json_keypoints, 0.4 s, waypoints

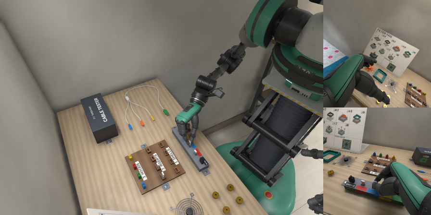R 477 -147 50, 27 51 -82, 96 -25 16, 0, tips 18 45 123, 16 57 126, 7 45 63, -10 43 56, -22 41 51. L 470 193 284, 45 -66 -60, -81 -59 4, 96, tips 15 12 123, 21 -106 124, 4 -106 125, -13 -107 122, -28 -104 102. Base. Camera 847 171 737, -42 -55 -73, -78 63 -2
{"right": {"points": [444.9, -208.0, 148.1, 467.2, -144.7, 48.1, 486.3, -149.7, 51.2], "thumb": [17.6, 44.6, 123.0], "index": [16.1, 56.5, 125.9], "middle": [6.8, 44.9, 63.1], "ring": [-10.1, 42.9, 55.8], "little": [-22.2, 41.3, 50.8]}, "left": {"points": [415.6, 273.2, 355.2, 422.7, 159.4, 286.1, 516.5, 227.4, 281.1], "thumb": [15.0, 12.0, 123.1], "index": [21.1, -105.6, 124.2], "middle": [4.0, -106.2, 125.3], "ring": [-12.6, -106.9, 121.5], "little": [-28.1, -104.4, 102.2]}, "base": [0.0, 0.0, 0.000]}

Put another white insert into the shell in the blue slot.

{"right": {"points": [444.4, -205.7, 136.3, 465.0, -142.8, 35.7, 484.4, -147.8, 38.5], "thumb": [20.1, 81.9, 99.4], "index": [26.5, 11.3, 93.0], "middle": [6.7, 44.8, 62.9], "ring": [-10.2, 43.0, 55.4], "little": [-21.9, 41.3, 50.9]}, "left": {"points": [417.1, 272.9, 354.7, 424.0, 159.2, 285.6, 517.9, 227.2, 280.5]}, "base": [0.1, 0.0, 0.000]}
